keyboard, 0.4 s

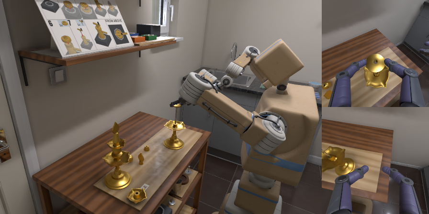R 244 522 1283, -66 71 25, 35 0 94, 33, tips 0 -25 146, 0 24 146. L 112 476 1126, -38 63 68, 87 0 49, 41, tips 0 29 146, 0 -28 146. Base. Camera 1550, 2 40 92, 100 -4 0

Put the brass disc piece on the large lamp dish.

L> f14 x15
